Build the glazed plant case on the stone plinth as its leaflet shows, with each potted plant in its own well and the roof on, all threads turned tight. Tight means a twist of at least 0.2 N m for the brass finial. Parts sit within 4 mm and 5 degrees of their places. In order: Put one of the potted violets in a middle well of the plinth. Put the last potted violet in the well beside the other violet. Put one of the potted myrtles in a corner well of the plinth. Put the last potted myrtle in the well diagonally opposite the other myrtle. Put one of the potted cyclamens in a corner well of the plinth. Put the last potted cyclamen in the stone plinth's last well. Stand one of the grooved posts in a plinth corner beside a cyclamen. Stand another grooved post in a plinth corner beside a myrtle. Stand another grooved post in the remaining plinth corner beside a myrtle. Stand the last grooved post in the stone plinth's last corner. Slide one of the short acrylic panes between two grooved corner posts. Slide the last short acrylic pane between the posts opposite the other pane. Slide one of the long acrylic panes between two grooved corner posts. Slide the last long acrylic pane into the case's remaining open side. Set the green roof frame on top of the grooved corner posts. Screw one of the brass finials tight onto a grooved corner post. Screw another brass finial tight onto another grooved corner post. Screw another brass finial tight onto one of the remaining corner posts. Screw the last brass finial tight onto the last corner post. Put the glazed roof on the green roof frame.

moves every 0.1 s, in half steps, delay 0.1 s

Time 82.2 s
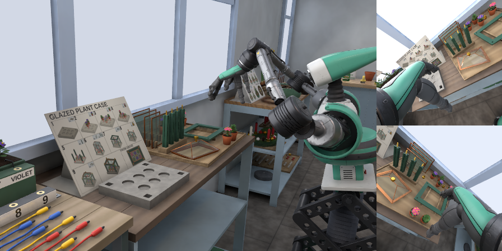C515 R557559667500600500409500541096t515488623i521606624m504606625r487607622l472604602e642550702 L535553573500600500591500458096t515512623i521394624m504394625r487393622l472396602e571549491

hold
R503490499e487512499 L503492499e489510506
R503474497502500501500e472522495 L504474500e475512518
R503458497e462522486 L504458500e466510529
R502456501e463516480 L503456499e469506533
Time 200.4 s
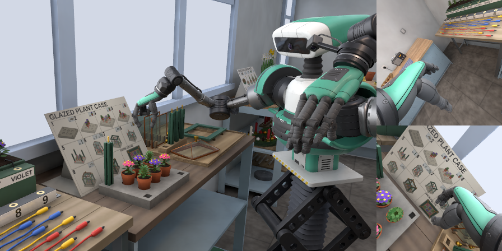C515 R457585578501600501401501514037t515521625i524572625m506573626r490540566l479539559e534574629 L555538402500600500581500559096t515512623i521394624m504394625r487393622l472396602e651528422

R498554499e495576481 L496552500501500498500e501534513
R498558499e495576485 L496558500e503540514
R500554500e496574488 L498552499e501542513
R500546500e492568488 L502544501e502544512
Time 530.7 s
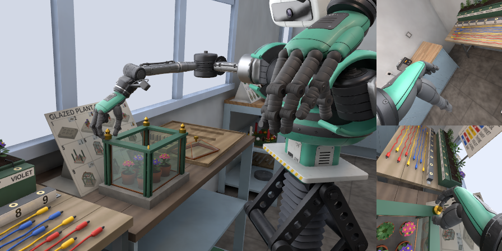C515 R433578521500600502427501431033t515523624i524570625m506570625r490541564l478540559e513525595 L534518361500600500581500558096t515512623i521394624m504394625r487393622l472396602e632503382

R497500501499402497500r500500502
R498502499499396497500
R499506497499386497500
R502506496499404497500
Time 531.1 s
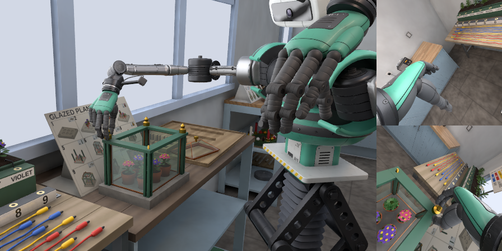C515 R433578521499600501488501401032t515523624i524570625m506570625r490540566l478539559e508529587 L534518361500600500581500558096t515512623i521394624m504394625r487393622l472396602e632503382

R502502496499446497500
hold
R503500503500498500500
R503500503
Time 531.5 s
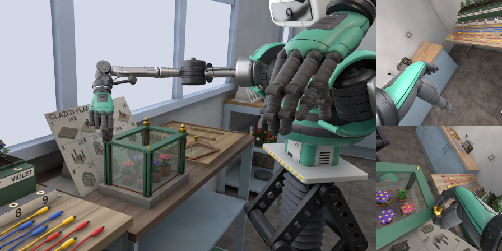C515 R433579521500600500522500402032t515523624i524570625m506570625r490541566l478539559e501530573 L534518361500600500581500558096t515512623i521394624m504394625r487393622l472396602e632503382

hold
Rt500502500i500498500m500498500
R499500497500502500500t500508500i500495500m500495500
R501500498500506500500t500506500
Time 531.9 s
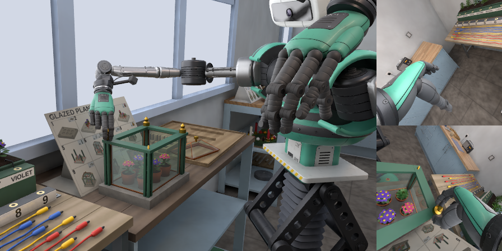C515 R433579521500600500522500402030t515524624i524569625m506569625r490541566l478539559e502531574 L534518361500600500581500558096t515512623i521394624m504394625r487393622l472396602e632503382

R502500501500512500500i500495500m500495500
R502498501500518500500t500497500i500495500m500495500
R500498500500534500500t500504499i499499499m500499499
R500500500500554500500t501512497i499497499m500497498r500500498l501500498e524496556
